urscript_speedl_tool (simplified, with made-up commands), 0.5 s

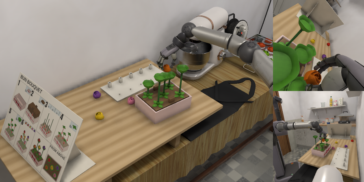R 165 855 1356, 0 100 0, -97 0 -25, 34, tips 13 16 104, 20 63 105, 6 63 105, -9 35 50. Base. Camera 1167, 1 59 80, 100 -2 0

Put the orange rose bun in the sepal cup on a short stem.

speedl(in_tool([0.000, -0.034, 0.036, 0.00, 0.00, 0.00]), a=5)
rq_move(192)
set_thumb([0.000, 0.000, 0.000])
set_index([0.000, 0.000, 0.000])
set_middle([0.000, 0.000, 0.000])
set_ring([0.000, 0.000, 0.000])
set_base([0.000, 0.000, 0.000])
